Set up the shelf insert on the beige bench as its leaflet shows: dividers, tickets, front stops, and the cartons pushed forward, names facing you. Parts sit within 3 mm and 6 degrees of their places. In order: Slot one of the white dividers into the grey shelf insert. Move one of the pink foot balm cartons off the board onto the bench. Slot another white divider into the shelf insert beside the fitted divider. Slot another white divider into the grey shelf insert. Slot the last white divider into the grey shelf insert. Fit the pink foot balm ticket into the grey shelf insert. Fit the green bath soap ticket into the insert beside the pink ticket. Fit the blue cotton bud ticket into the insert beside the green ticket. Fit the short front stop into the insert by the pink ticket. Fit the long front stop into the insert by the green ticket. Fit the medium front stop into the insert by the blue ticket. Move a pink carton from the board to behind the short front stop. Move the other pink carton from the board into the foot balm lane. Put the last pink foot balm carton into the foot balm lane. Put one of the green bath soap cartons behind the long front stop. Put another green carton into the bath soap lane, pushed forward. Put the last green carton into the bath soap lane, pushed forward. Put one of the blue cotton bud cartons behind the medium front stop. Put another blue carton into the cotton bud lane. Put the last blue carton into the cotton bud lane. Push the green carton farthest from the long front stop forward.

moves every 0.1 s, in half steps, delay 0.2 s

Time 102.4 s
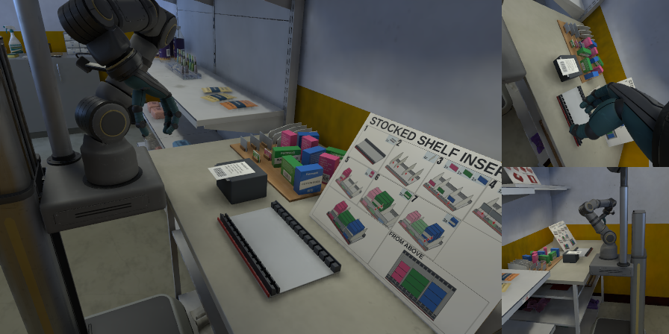C526 R459557413509596473569514571023t513521605i518556606m503557605e441518482

R571538655486462496500t500502499i500496499m500498499e392566608
R572538653488464496500t501513496i500489497m500494498
R572540651491464495500t500503499i500498499m500499499e394556566
R572540651493462495500t501511497i500494498m500496499e399546547
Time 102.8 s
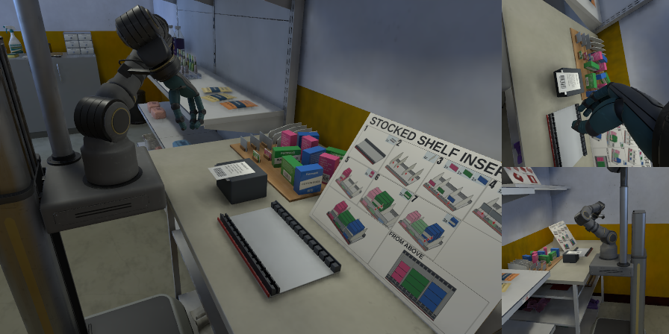C526 R469562433516593467556519581015t513525604i518552605m503553605e426529501

R572542651495462493500t500495502i500506501m500502501
R572540651495462493500
R572542651497464492500
R572542651499462492500
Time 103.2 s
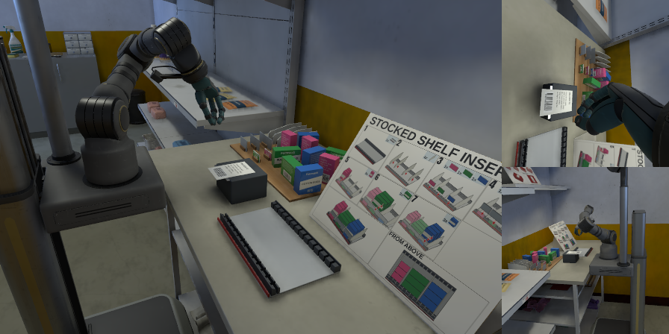C526 R480567457526590466540522589006t513531603i518549604m503551604e412537508

R572544651501462490500e479520507
R574544650503462490500e493516507
R574544650506464489500e503516506
R574544650508464489500e516512504
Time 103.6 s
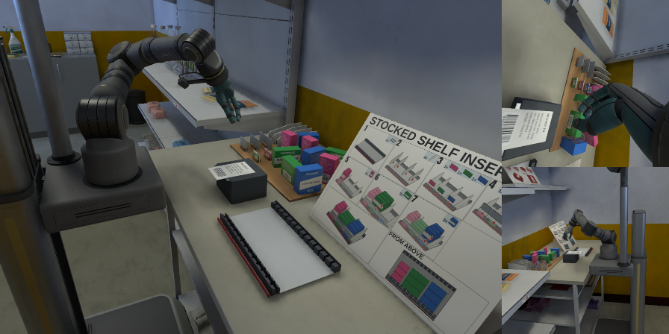C526 R492573480537588471523522595014t513526605i518553605m503553605e407541510

R572546649510464487500e526512504
R572546647512462488500e536514505
R572546647514462486500e544516504
R573546645516464486500e552518503
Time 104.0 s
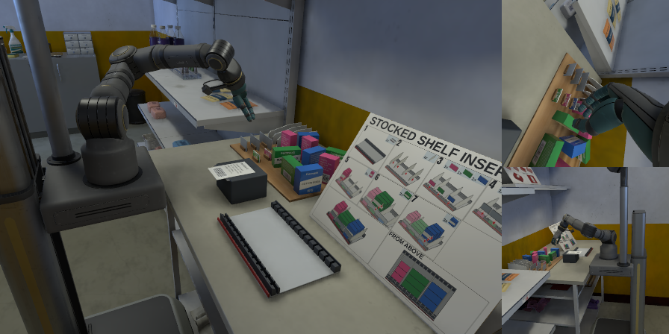C526 R503580503547586481505519598014t513526605i518553605m503553605e410543511

R573548645516464484500e558522502
R573548645518464484500e564530501
R573550645519464482500
R573550645521464483500
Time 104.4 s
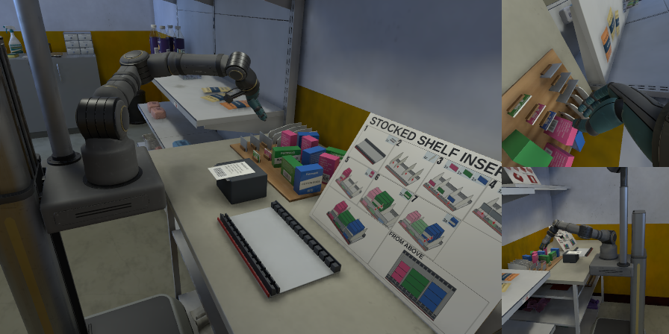C526 R515586526556583497487513598014t513526605i518553605m503553605e418547511

R571552641521466483500
R570552637523468483500
R562552622521470483500
R552548602520476487500
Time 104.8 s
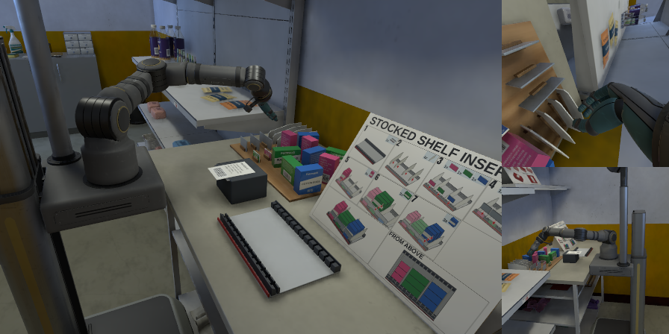C526 R527595551563576517467506594014t513526605i518553605m503553605e431553510

R535534567514484490500
hold
R508504515
hold
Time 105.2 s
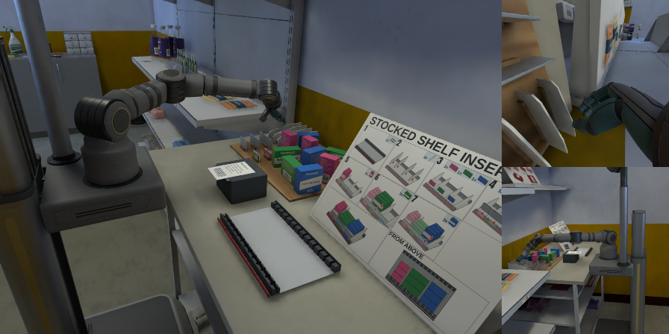C526 R534601565565570529458501591014t513526605i518553605m503553605e442559506

R502498500
R502498498502500500500
R503500496
R503514494e502512500
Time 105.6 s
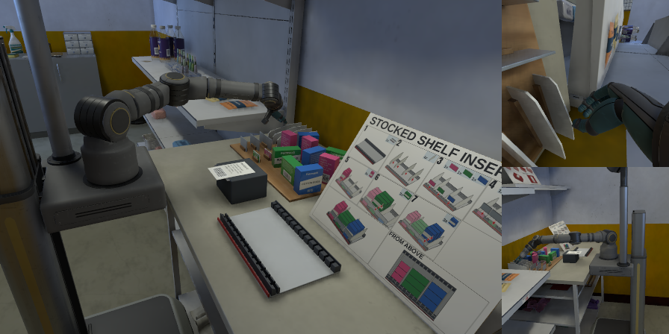C526 R534602566565570530457501590014t513526605i518553605m503553605e443559505

R505528491504500501500e506518499
R505538493e506522499
R503538494t500504500i500499500m500498500e504524501
R501530496t500506500i500497500m500495500e504518501
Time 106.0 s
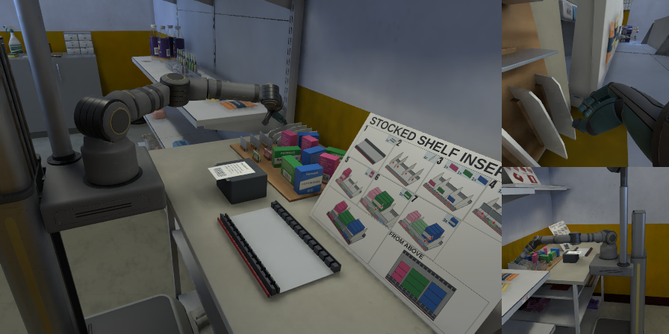C526 R535604565565569531457500590014t513526605i518553605m503553605e443561505

R500522498
Rt500505500i500497500m500495500
Rt500505500i500496500m500495500
Rt499505500m500495500
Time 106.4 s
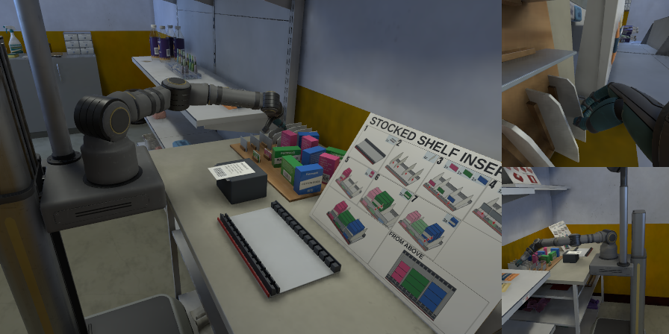C526 R535609565565569532457499590006t513531605i518550605m503548605e444564505

Rt499502500i500496500m500497500
Rt500500499i500496500m500500499
Ri500496500
Rt500504499i500499500m500498499
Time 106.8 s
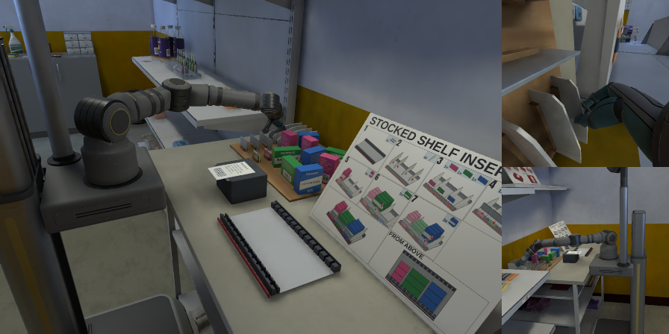C526 R535609565565569532457499590001t513533605i518547605m503546606e444564505

Rt500508498
R501498496m500497500
Ri500499499
Rt500505499
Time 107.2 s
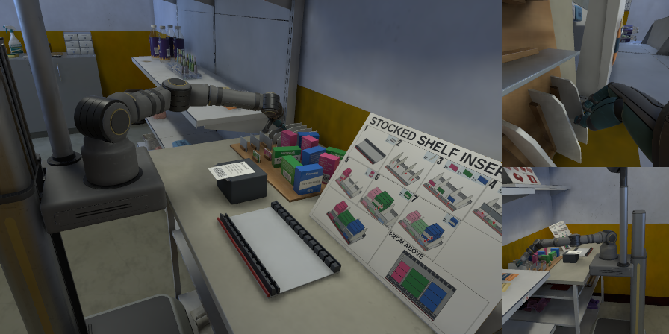C526 R535609565565569532457499590000t513533605i518546606m503546606e444564505

Ri500498499
hold
hold
hold
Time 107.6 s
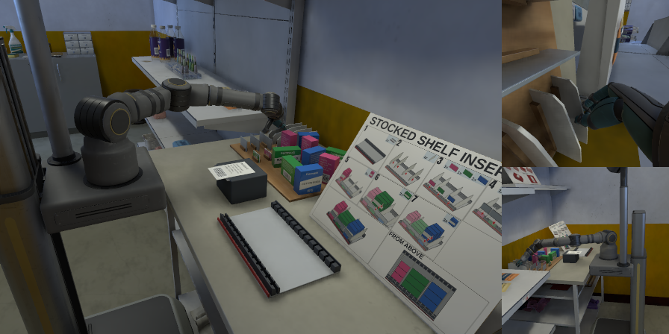C526 R535609564565569532457499590000t513533605i518546605m503545606e443564505

R500496498
R500490498
R500482498
R500472498
R500460498
R497436495500504500500m500496498
